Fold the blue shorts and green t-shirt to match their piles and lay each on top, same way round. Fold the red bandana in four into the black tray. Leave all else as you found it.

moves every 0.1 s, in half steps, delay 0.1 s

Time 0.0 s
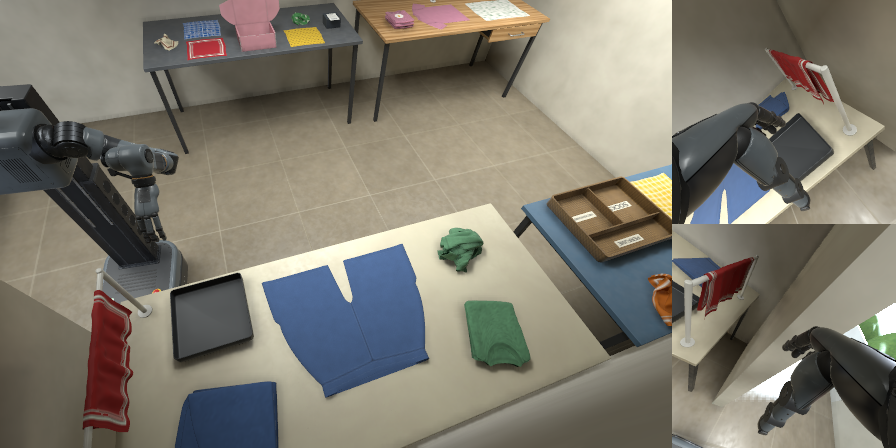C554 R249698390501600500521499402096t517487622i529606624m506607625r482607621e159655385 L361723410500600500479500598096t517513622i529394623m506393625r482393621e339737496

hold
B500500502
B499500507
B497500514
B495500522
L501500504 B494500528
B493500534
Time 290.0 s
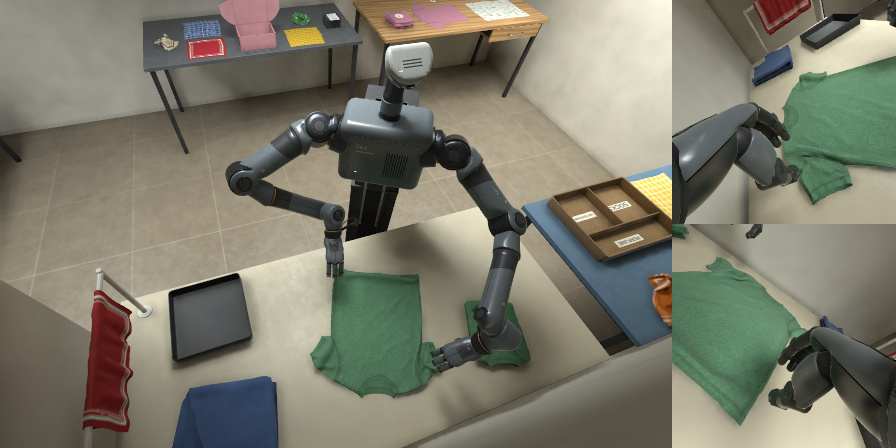C554 R512785404500599489504489401039t517519624i526575625m506575625r485575621e432696436 L599769319497599510594499535039t517481623i526425624m506425624r485425621e646707404

L517458477489526497500e497464475
L514464483490520499500e500470483
L511470486492516500500e500476489
L507480490494510500500e497486489
L504490496497506500500e499492493
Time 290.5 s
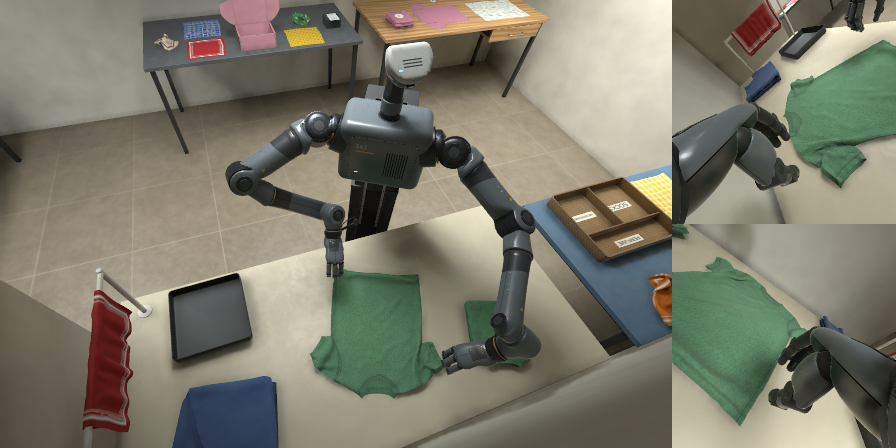C554 R512785404500599489504489401039t517519624i526575625m506575625r485575621e432696436 L603759314500600500599500514039t517481623i526425624m506425624r485425621e646700399

L501496499500502500500
hold
hold
hold
R501500499501500501500
R506502497503496503500
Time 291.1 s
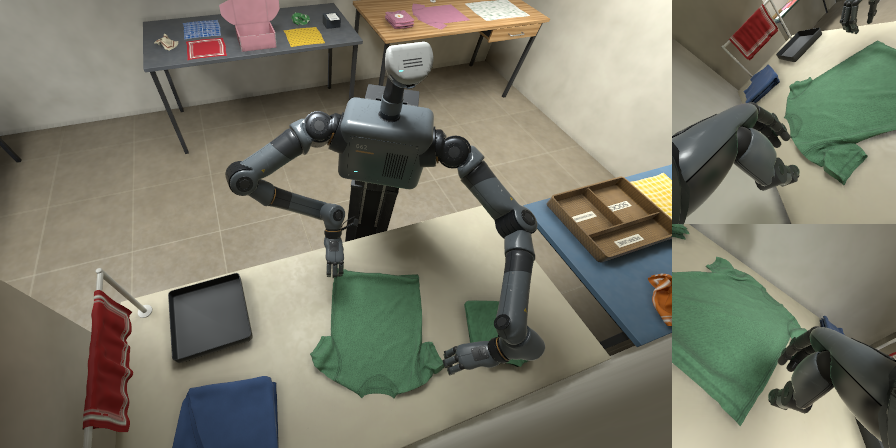C554 R512785404500599489504489401039t517519624i526575625m506575625r485575621e433696436 L603758313500600500599500513039t517481623i526425624m506425624r485425621e646699398

R514504494503490506500e507508493
R524506493504484510500e514516489
R532508490509480514500e518522484
R544508487510474515500e525524477
R555506487513468515500e532526473
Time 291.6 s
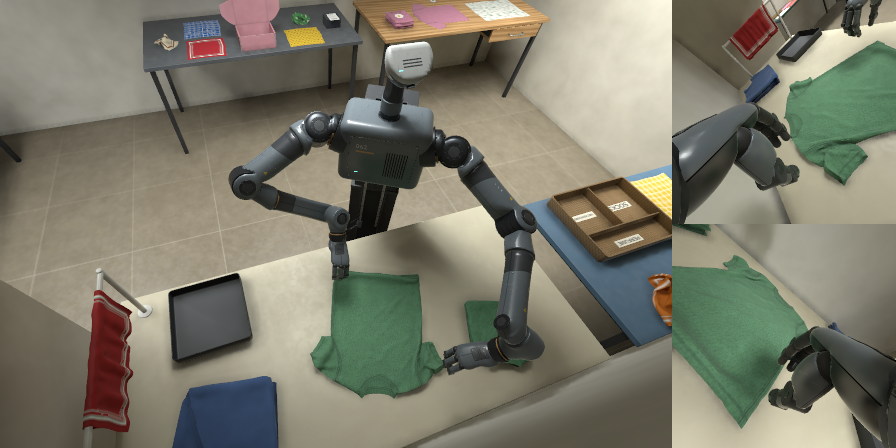C554 R518787402492599494518496402039t517519624i526575625m506575625r485575621e437700432 L603758313500600500599500513039t517481623i526425624m506425624r485425621e646700399

R564502487514462517500e537528472
R572498490514458517500e542532471
R582492494516452513500e548532471
R589486498516448510500e551532474
R596478502516444507500e555532476
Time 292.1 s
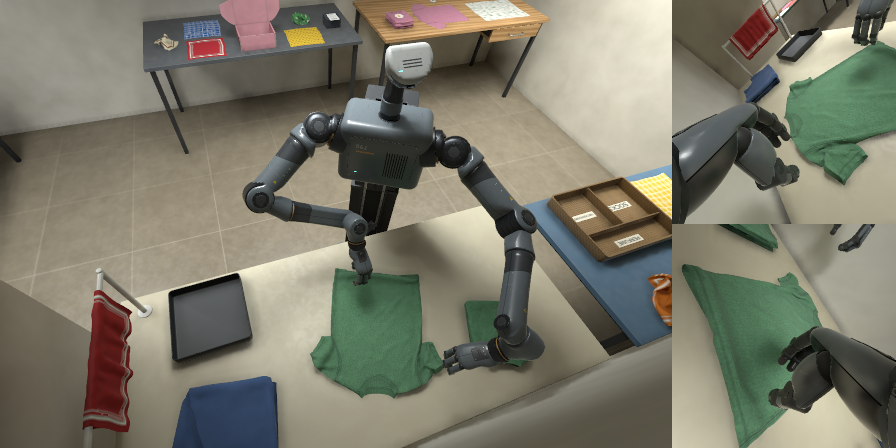C554 R538786400478597502554514417039t517519624i526575625m506575625r485576621e450709424 L603758313500600500599500513039t517481623i526425624m506425624r485425621e646700399

R599470508516442501500e558530478
R602462514513442496500e558528481
R602456516511442491500e558528484
R598450518510442487500e555524487 L500500500
R591446522508444483500e552520490
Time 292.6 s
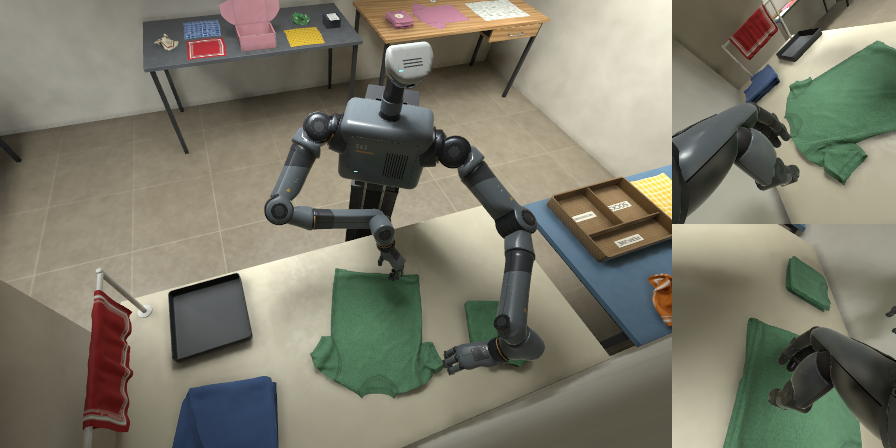C554 R566776403478597502590521461039t517519624i526575625m506575625r485576621e466716418 L603758313500600500599500513039t517481623i526425624m506425624r485425621e646700398

R582446522507450482500e548518494
R572448521503456480500e544514496
R562450519501462482500e537512497
R550458518503470483500e531510500
R537468514500478486500e523506500
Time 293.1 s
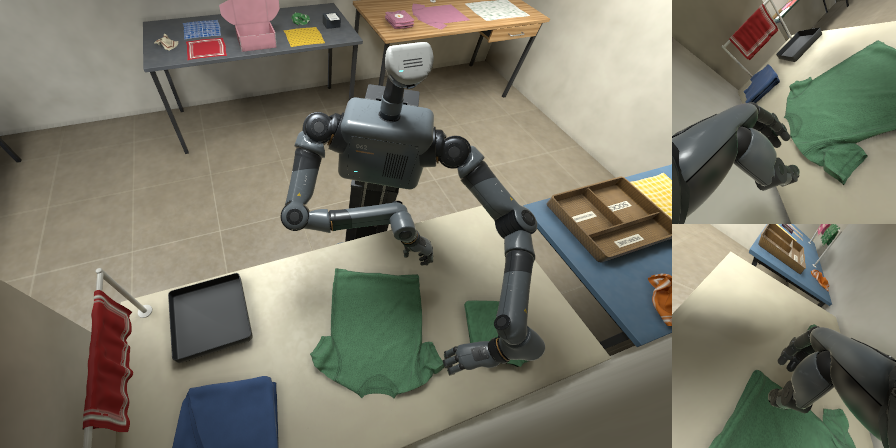C554 R587762409494600500600506504039t517519624i526575625m506575625r485576621e478720417 L603758313500600500599500513039t517481623i526425624m506425624r485425621e645700398

R523478508499486490500e514504500
R510488504500492494500
R503498503501498499500
R500500500
hold
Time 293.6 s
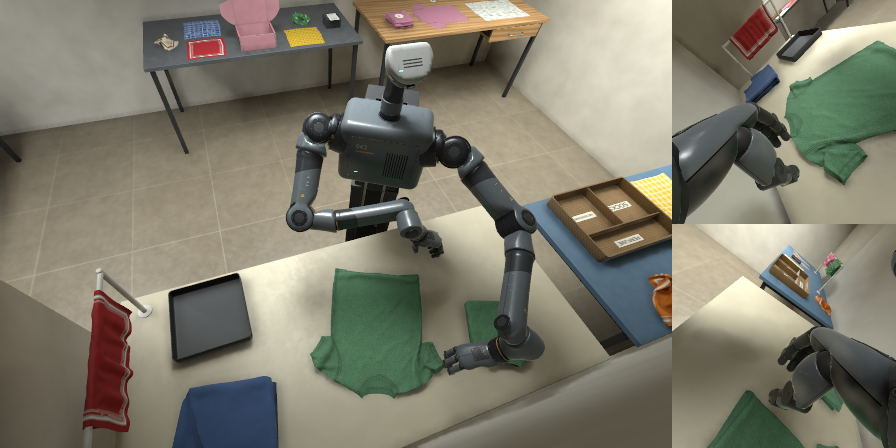C554 R592758410500600500599500513039t517519624i526575625m506575625r485576621e480720417 L603758313500600500599500513039t517481623i526425624m506425624r485425621e645700398

hold
B500500496
B500500483
L497500500 B500500464
B500500449
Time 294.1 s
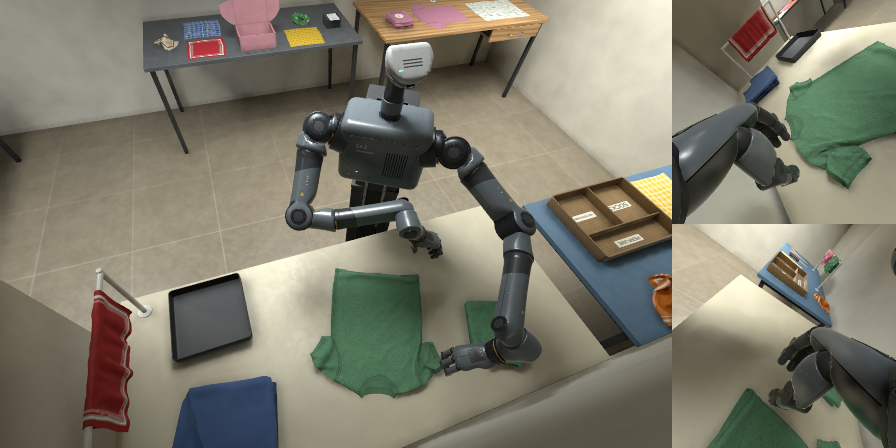C554 R589758408500600500600500508039t517519624i526575625m506575625r485576621e477720420 L596758311500600500600500508039t517481623i526425624m506425624r485425621e641700394

R493500499 B500500447
L494498500 B500500458
B500500476
L507500501
R509500503 L510500501
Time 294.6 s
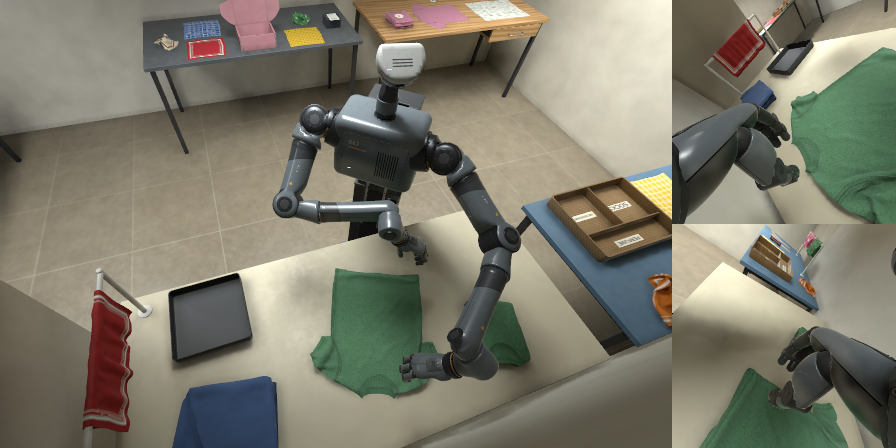C554 R577758404500600500600500495039t517519624i526575625m506575625r485576621e469720431 L571758306501600500600499495039t517481623i526425624m506425624r485425621e629700382

hold
R500500500 L500500500
hold
hold
hold
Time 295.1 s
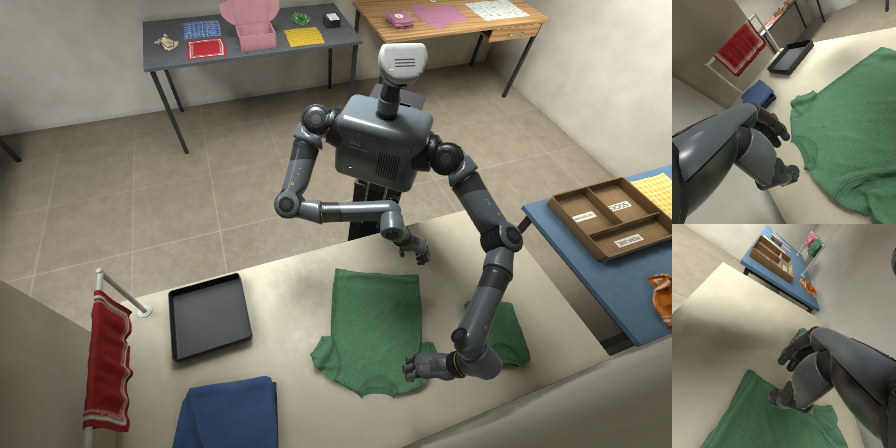C554 R578758404500600500600500495039t517519624i526575625m506575625r485576621e470720430 L573758307500600500600500495039t517481623i526425624m506425624r485425621e630700383

hold
hold
R500508500e500508500 L500508500e500508500
R499522501e500522500 L499522501e500522500
R499536501e500536500 L499536501e500536500
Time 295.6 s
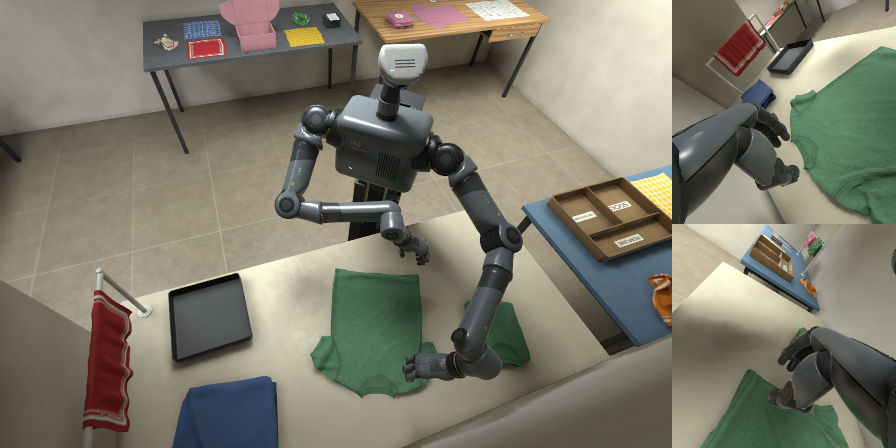C554 R579761404500600500600500495039t517519624i526575625m506575625r485576621e470723430 L573761307500600500600500495039t517481623i526425624m506425624r485425621e630702383

R500546500e499542501 L500546500e497544500
R501550499e500544503 L501550499e497544500
R500546500e501542501 L500546500e499542499
R500538500e500540500 L499538501e500540500
R500538500e500540500 L499538501e500540500
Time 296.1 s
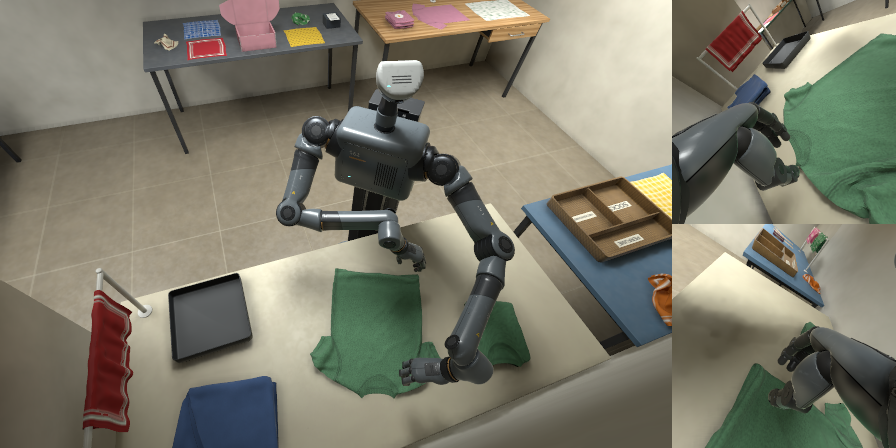C554 R579773404500600500600500495039t517519624i526575625m506575625r485576621e470734431 L573773307500600500600500495039t517481623i526425624m506425624r485425621e629714383

R500538500e500540500 L500538500e500538500
R500540500e500540500 L500540500e500540500
R500538500e499538499 L500540500e500540500
R499536501e499538499 L500536500e500540500
R499526501e500536497 L500524500e503534500
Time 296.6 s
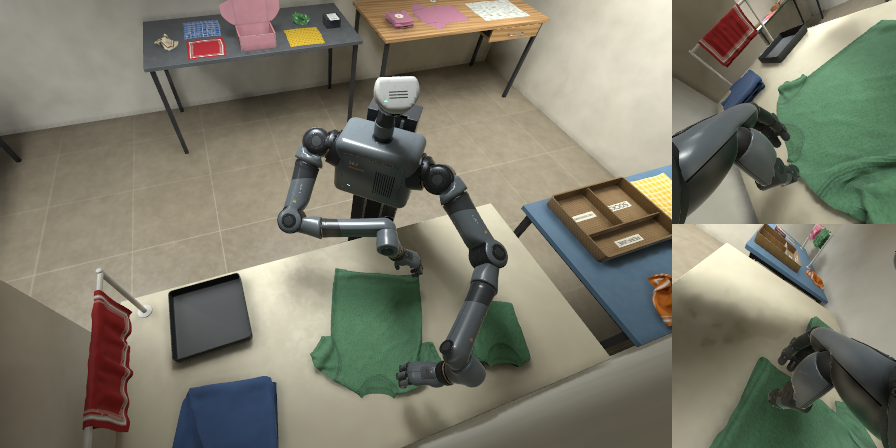C554 R579784404500600500600500495039t517519624i526575625m506575625r485576621e470745431 L573784307500600500600500495039t517481623i526425624m506425624r485425621e629725383

Re500520497 L499510501
hold
hold
hold
R500502500 L500502500
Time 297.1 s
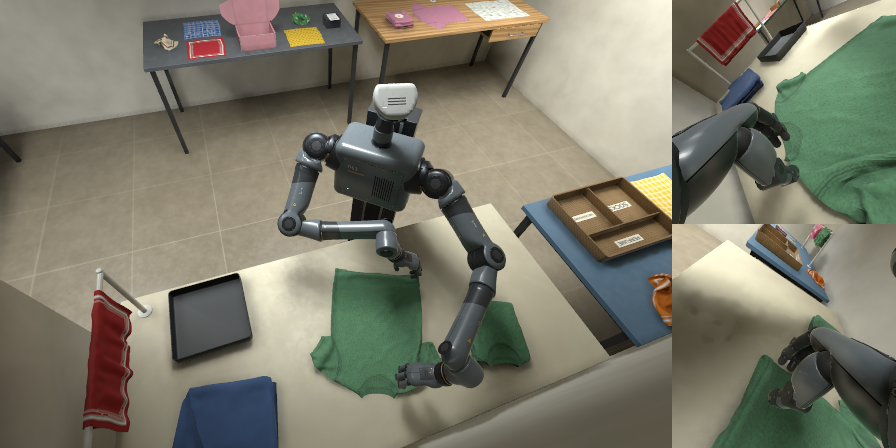C554 R578785404500600500600500495039t517519624i526575625m506575625r485576621e470748430 L573785307500600500600500495039t517481623i526425624m506425624r485425621e630727383

R500504500 L500504500
R500514500 L500514500
R501526501 L501526499
R503542503 L501542499
R501554501 L503554500
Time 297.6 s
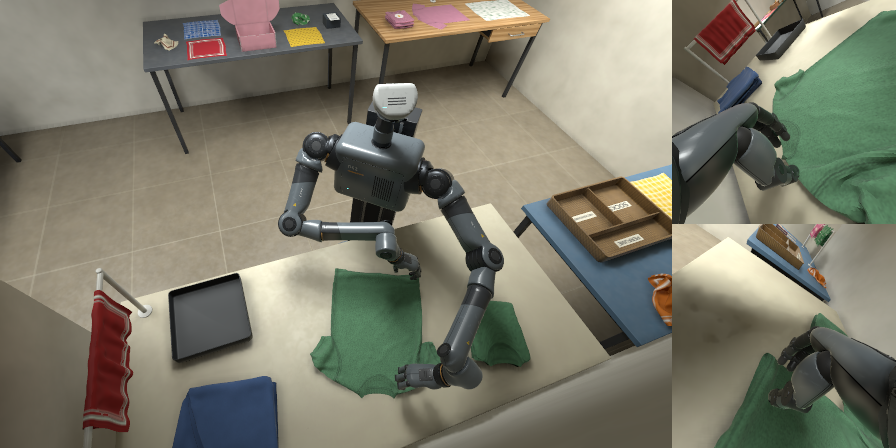C554 R579791404500600500600500495039t517519624i526575625m506575625r485576621e470750432 L573791306500600500600500495039t517481623i526425624m506425624r485425621e628729383

R501558501 L503560500
R501558501 L501558499
R501546501 L501544499
R500532503 L501530499
R500516503 L500516500
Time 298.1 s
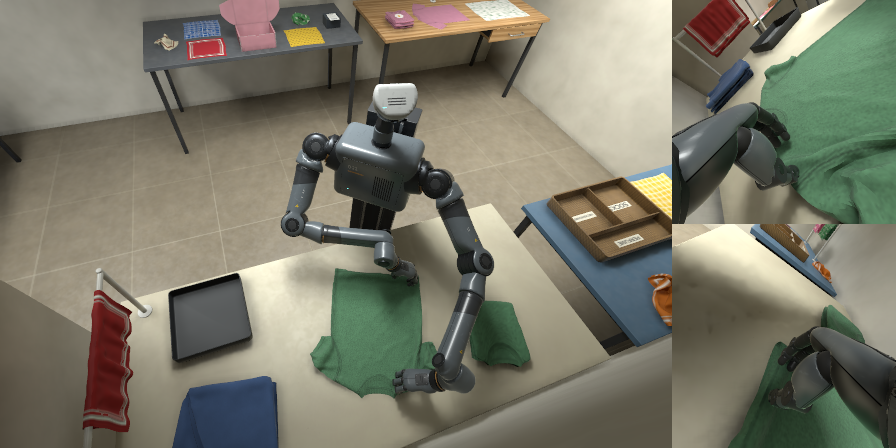C554 R579805405500600500600500495039t517519624i526575625m506575625r485576621e471753435 L574805306500600500600500495039t517481623i526425624m506425624r485425621e622734383

hold
hold
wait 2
R499502499 L500502500
R500506500 L500504500
R500508500 L500506500
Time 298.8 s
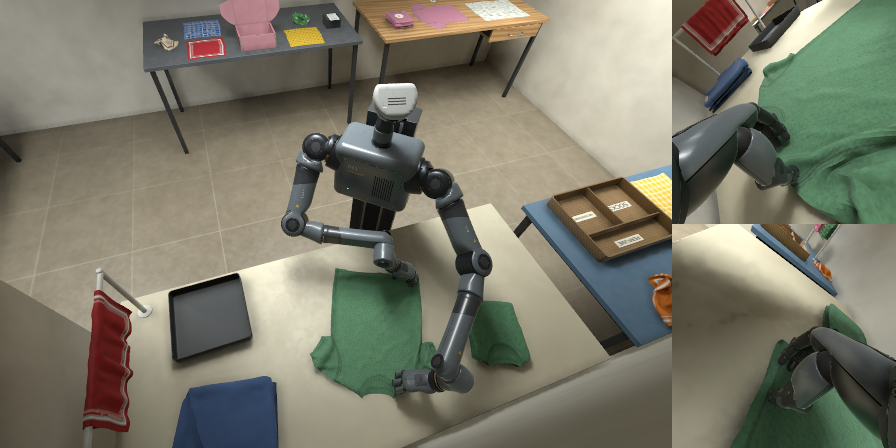C554 R579806405500600500600500495039t517519624i526575625m506575625r485576621e472754435 L574806306500600500600500495039t517481623i526425624m506425624r485425621e622735383

R500506500 L500506500
R500506500 L500506500
R500508500 L500508500
Lt500501501
hold
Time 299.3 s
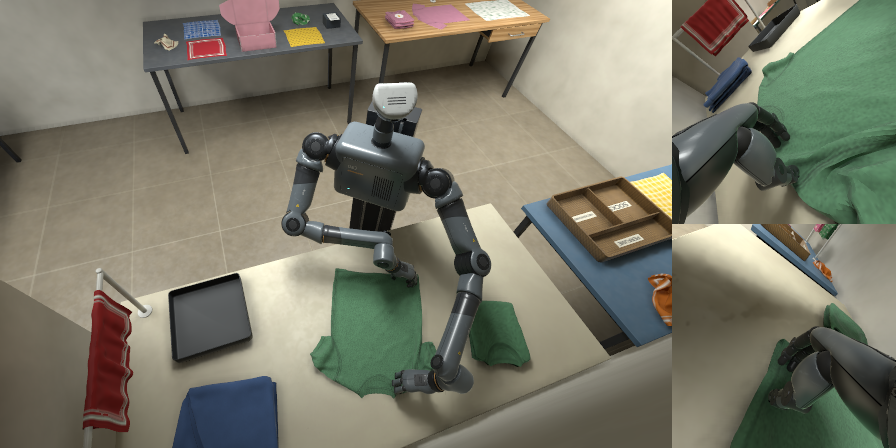C554 R579806405500600500600500495039t517519624i526574624m506575625r485576621e472754435 L574806306500600500600500495039t517482624i526425624m506426624r485425621e621735383

R497508500t500503500i500499500m500499500r500495500 L500506500t500499500r500504500
R494508500t501509498i500496499m500497499r501493500 L499508501t500490499i500504500m500502500r501506500
R494506500t501520496i499490499m500494499 L497508500t502477495i499511498m500506499
R494506500t503530491i499484497m500491498 L494508500t503465488i498519495m500510497
R494506500t504534487i498481495m500489497r500498500 L494508500t504465485i498522494m500512497r500503500
R493506501t503525489i499484495m500489497r500496500 Lt502478491i499515496m500510498r500505500
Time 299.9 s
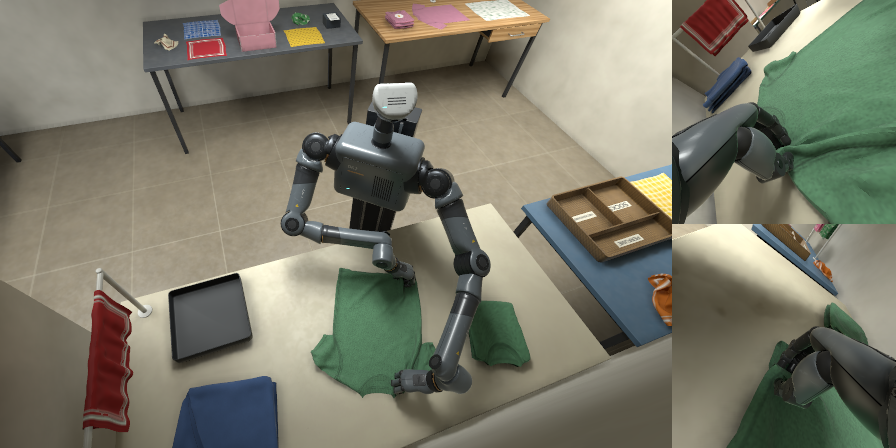C554 R578807405500600500600500495003t519544617i525561622m506566622r486568621e471754436 L573807306500600500600500495001t518454616i525439622m506434622r485431621e621736383

R493504501t502515494i499487496r501494500 L496504501i499513496m500508499r500505500
R494506500t502511496i499488497m500494500r501494500 L494506500t502488495i499513496m500508499r501506500
R493508499t502513495i499486496m500494499r500495500 L494508500t502486494i499515495m500509498r500505500
R492508500t502511496i499487496r500496500 L494508500t501489495i499514496m500507498r500504500
R492508500t502514494i499484495m500492498r500496500 L493508501t502484493i499516495m500509498r500504500
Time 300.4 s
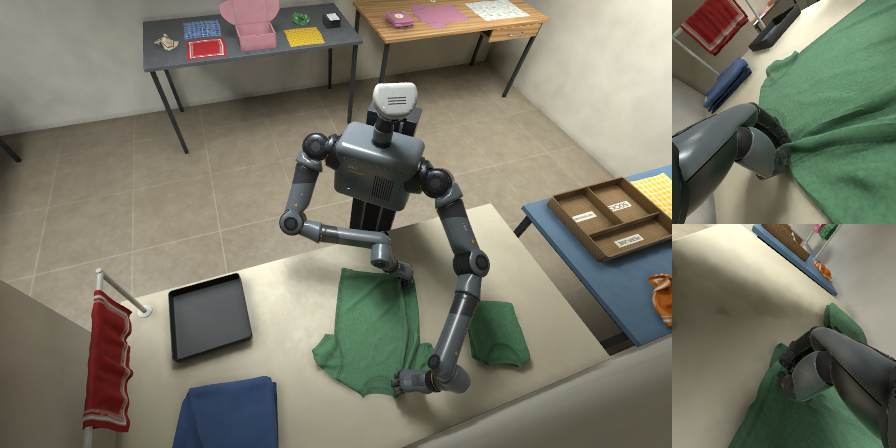C554 R577807405501600500600499495000t518546618i525562624m506562623r486561621e469754436 L572807306500600500600500495000t518454618i525439623m506438623r486439621e620735382

R490508499t502513494i499485495 L493508501t502484493
R490510499t503520490i498480493m500490497 L493510501t503479489i498519492m500510496r500503500
R490510499t503522488i498479492m500490496r500498499 L493510501t503478488i498520492m500511496
R490508499t503523487i498479491m500489495 L493510501t503477487i498521491m500511495r500502500
R490508499t504524487i498478491r500498500 L493510501
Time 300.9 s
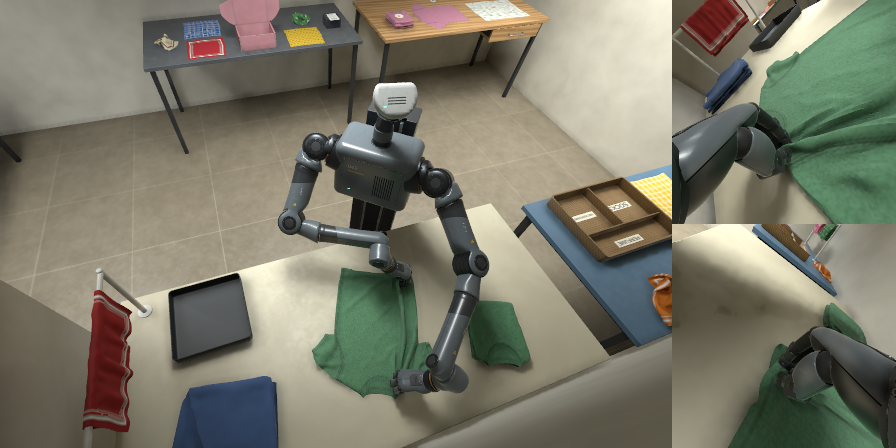C554 R575807405501600500600499495000t518546619i525561624m506561624r487557621e468753437 L570807306500600500600500496000t518454619i525439624m506440624r487443621e620736382

Rm500488495r500498500 Lt503476487m500511495r500502500
L497508500i498522491
Rt504525486i498477490
Rr500499500 Lt503476487m500512495
Lt503475486
Ri498476490m500487495r500499500 Li498523490r500501500
hold
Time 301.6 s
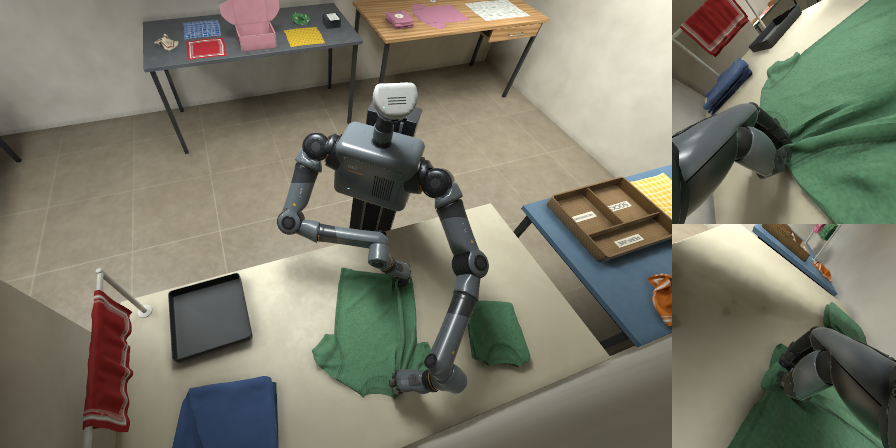C554 R575807405501600500600499495000t518546619i525561625m506560625r487555621e468753437 L569806306500600500600500495000t518454619i525439625m506440624r487445621e619736382

hold
R493496499t504526485r500499500 L499496501500500500500m500512495
R490480499501500504500m500487494 L494482500500500503500
R490462499501500504500i498476489r500499500 L490464499501500504500t504474486r500501500
R487452501500500506500t504527485r500499500 L484452499500500506500
R480452506 L480450500501500507500i498524489m500513494
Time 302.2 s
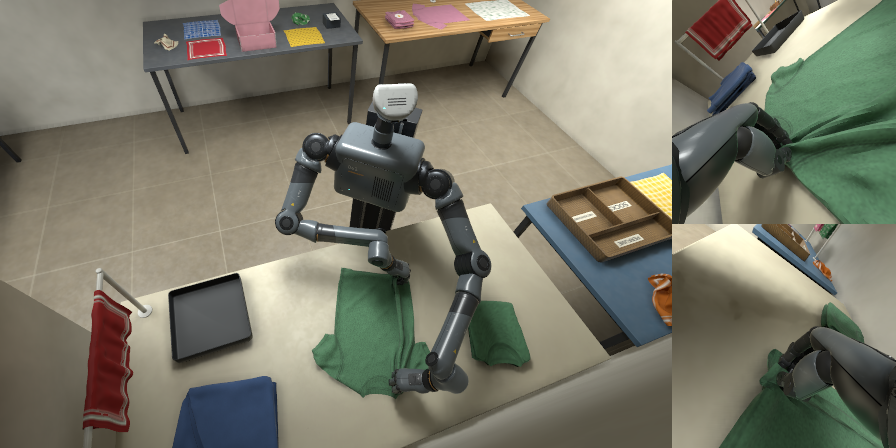C554 R572800405497600500600503495000t518546620i525561625m506560625r487554621e465751435 L567800306497600500600503495000t519454619i525439625m506441625r487446621e622734382

R472454503501498504500 L473454502501500507500t504474485i498525489r500501500
R463458500500498506500 L463458500500500508500
R460460500500500506500i498475489 L460462500500500508500
R458462500501500504500 L458462503501500507500
R458460500501500504500t504527484m500486494 L458460503501500507500
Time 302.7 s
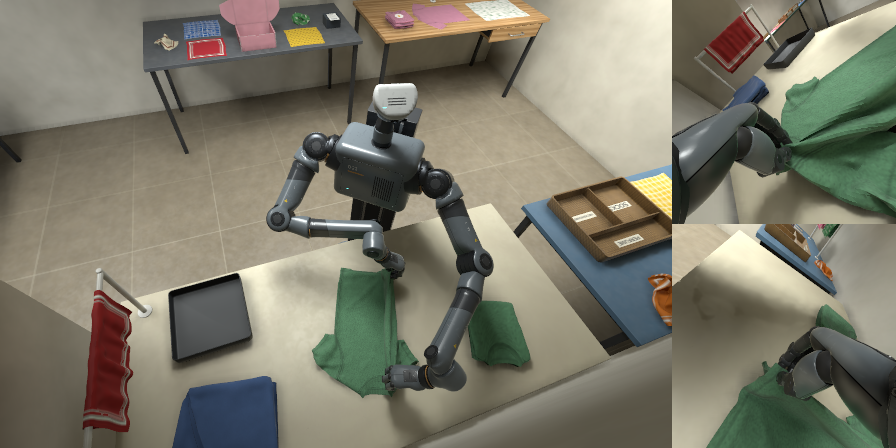C554 R562788405494600500600506496000t518546620i525561625m506560625r487554621e457745434 L557788306490599501599510495000t519454619i525438625m506441625r487447621e621732381

R459462502501500504500r500499500 L456460502500500508500
R462462502 L459462502
R463460500500500503500 L462460502500500506500
R463460500 L463460500500500508500
R462460502501500504500 L463460500500500508500e493488490
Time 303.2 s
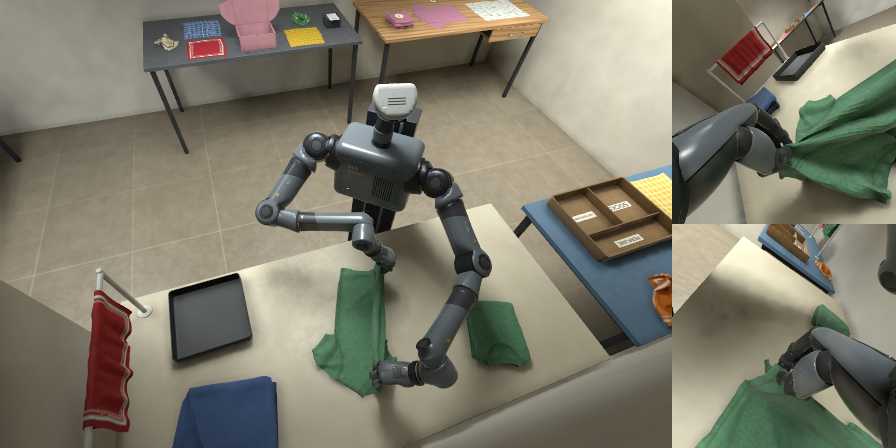C554 R551777406491600500600509496000t518546620i525561625m506560625r487553621e449738436 L546777307483599501598517495000t519454619i525438625m506441625r487447621e619731379

R462462502 L465462502500500506500
R472470500500500503500 L470470502
R480480500 L479480502500500503500
R492490500
hold
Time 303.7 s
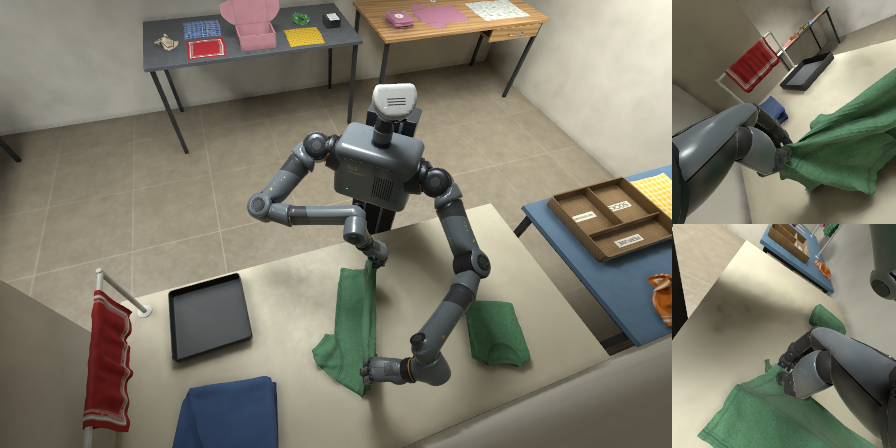C554 R544769406489599500599511496000t518546620i525561625m506560625r487553621e444734437 L539770307480598501598520495000t519454619i525438625m506441625r487447621e617729378

R500500500501500501500 L500500500
hold
hold
hold
hold
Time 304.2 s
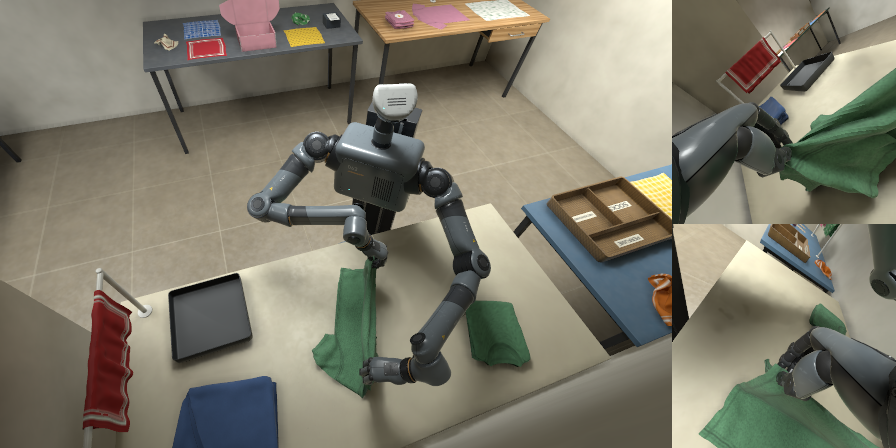C554 R544769406489599501599511496000t518546620i525561625m506560625r487553621e444734437 L539770307480598501598520495000t519454619i525438625m506441625r487447621e617729378

hold
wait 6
R499504501 L483500503500500508500
R497508503499500501500 L466502503502500516500
R497512503500500503500 L460508503502500521500
R500516503500500503500 L467510502500500525500
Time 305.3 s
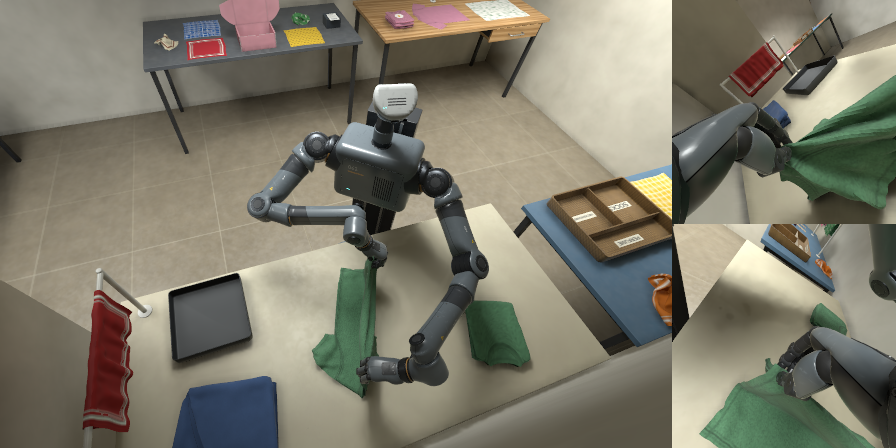C554 R544771406488599501599512496000t518546620i525561625m506560625r487553621e444734437 L534770307472596502596528496000t519453619i525438625m506441625r487447621e614732378

R504520501499500504500 L489514500500498523500
R510524501499500504500 L514518500500498517500i498526489
R520528500500500506500 L538520498500500511500
R528530500 L555524495500500508500m500513494r500501500
R533528498500500506500 L558526495500500506500t504473485
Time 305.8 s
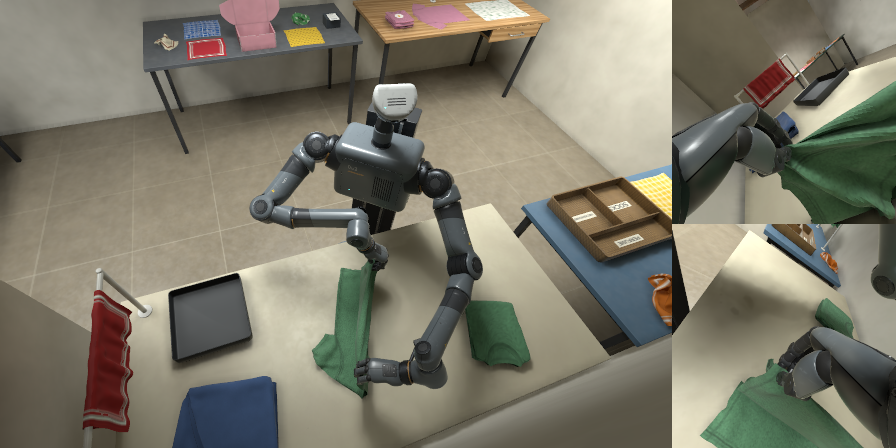C554 R547777406484599501599516496000t518546620i525561625m506560625r487553621e448737435 L536775307456590502590544496000t519454620i525438625m506441625r487447621e616737382

R533528498500500506500 L551528497501500504500m500513494
R534528500500500506500 L547530498i498526488
R535528501499500507500 L545530500t504473484i498527488m500514494r500501500
R537528500499500507500 L545530500
R540528500499500507500 L544532498500500503500
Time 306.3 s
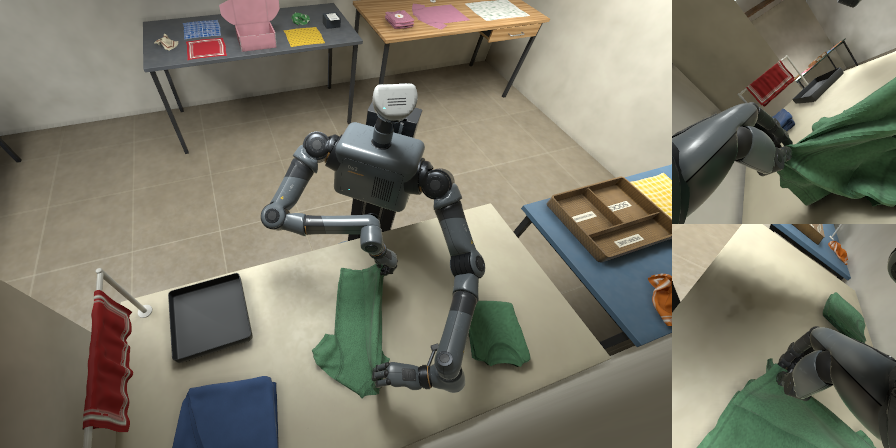C554 R556785406478597501597522496000t518546620i525561625m506560625r487553621e459740429 L550783306454589502589546496000t519453620i525438626m506441625r487448621e619739384

R540528500500500508500 L542534500m500514493e501500499
R540530500501500507500 L542536500
R541530498500500506500i498475489 L541536498500500497500
R541530498499500507500 L540534500
R542532500499500507500 L541534498500502497500
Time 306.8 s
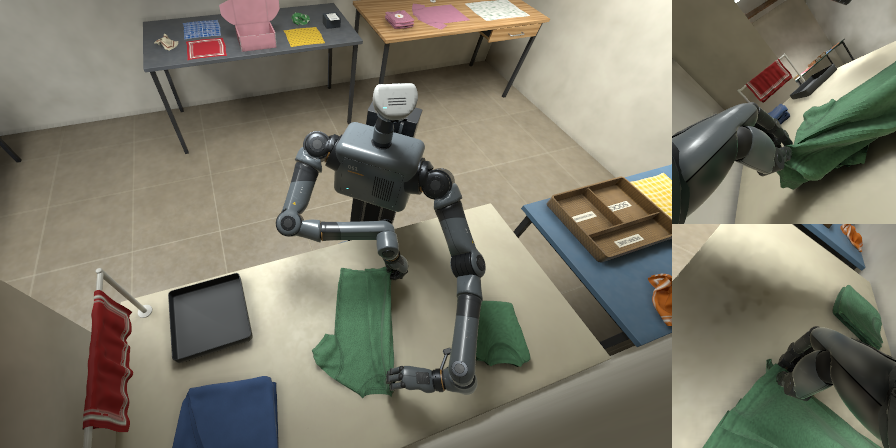C554 R567794406470595502595530496000t518546620i525560625m506559625r487553621e473742424 L562793306453588502588547496000t519453620i525438626m506441625r487449621e619739384

R542532500499500507500t504528484 L541538498
R541532498499500507500 L538538496499500496500
R538534498500500506500r500499500 L537536497
R528526500500500503500m500486493e537498494 L527526498500500497500
R518518501500500503500t505529483i498475489e524492493 L518520498501500496500
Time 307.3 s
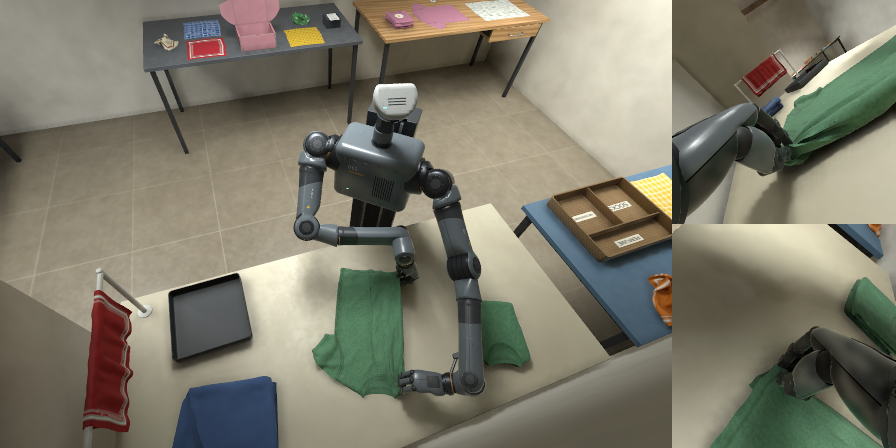C554 R578803405464593502593536496000t517546620i525560625m506559625r487552621e487743422 L573803306455589502589545496000t519453620i525438626m506441625r487449621e612737380

R508510500e511492494 L508510500
hold
hold
hold
hold
